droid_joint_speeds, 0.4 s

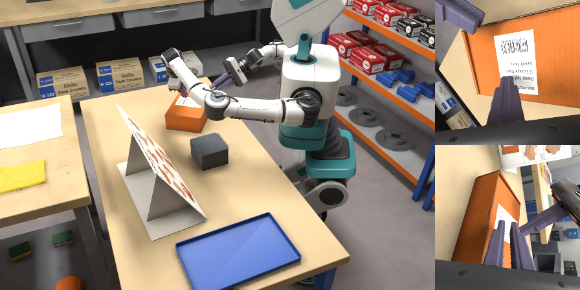R joints 49 60 -52 144 -141 50 -25, 450 -63 920, 67 63 -38, 52 -3 86, 10. L joints 94 13 -76 60 -74 84 -135, 560 -32 910, -3 -47 -88, 5 88 -47, 0. Torso joints 215. Base. Camera 132 1460 1790, 15 -79 -60, -98 -18 -1

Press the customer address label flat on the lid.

[0.09, 0.08, 0.05, -0.01, 0.24, 0.01, -0.04, 0.92, 0.02, 0.21, -0.02, 0.51, 0.04, -0.07, 0.30, 1.00, -0.004, 0.000, 0.000, 0.000]
